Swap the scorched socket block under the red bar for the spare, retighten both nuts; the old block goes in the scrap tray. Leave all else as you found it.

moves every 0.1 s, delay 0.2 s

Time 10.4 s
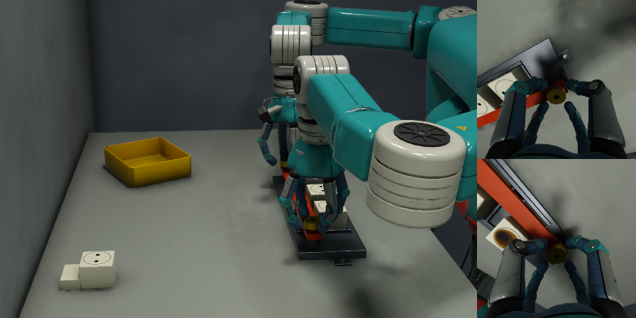C520 R522613564500600500483500598042t500473623i528500623m500528623r472500623e534562635 L527613497500600500540500408042t500528623i527500623m500473623r473500623e545567427

Rt500505500i495500500m500495500r505500500 Lt500496500i495500500m500505500r505500500
R501499500500499500500
Rt500506500i495500500m500495500r505500500 L501499500500499500500t500496500i494500500m500506500r506500500
R501499500500499500500t500506500i495500500m500495500r505500500 Lt500496500i494500500m500506500r506500500
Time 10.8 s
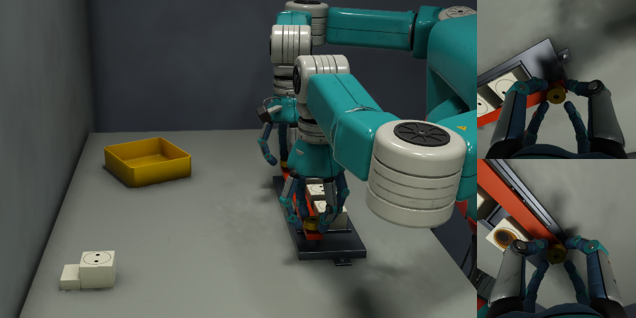C520 R522613564500600500482500598035t500476623i525500623m500525623r475500623e534562635 L527613497500600500540500408036t500525623i524500623m500476623r476500623e545567427

R501498500500498500500t500505500i495500500m500495500r505500500 L501499500500498500500t500496500i494500500m500506500r506500500
R501498500500496500500t500501500i495500500m500495500r505500500 L501499500500496500500t500496501i494500500m500506500r506500500
R501499500500493500500i497500500m500497500r505500500 L501499500500493500500t500496500i499500499m500501499r501500499
R501499500500488500500t500508496i491500496m500491496r509500496 L501499500500488500500t500499499i496500498m500504498r504500498
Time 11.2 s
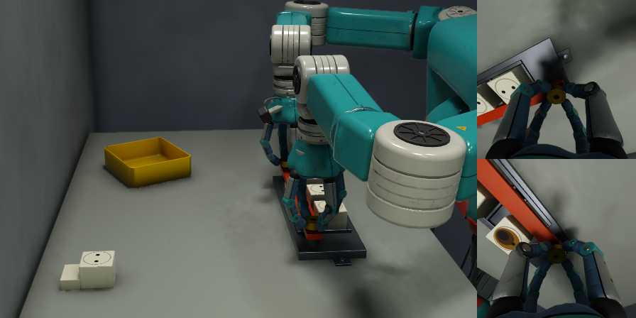C520 R522613564500600500480500598027t500480624i521500624m500521623r480500623e534562635 L527613497500600500543500410028t500521623i520500624m500480624r480500624e545567427

R501499500500474500500t500520490i476500486m500477486r523500486e500497500 L501499500500474500500t500489494i481500490m500519490r519500490
R500499500500460500500t500528483i465500474m500465474r534500474 L501499500500460500500t500479487i468500479m500533479r533500479e500497499
R500498500500450500500t500528481i463500471m500464472r536500472 L501498500501450500500t500473483i461500470m500539470r539500470
R501497500500444500500i464500473r535500473 L501498500501444500500t500475483
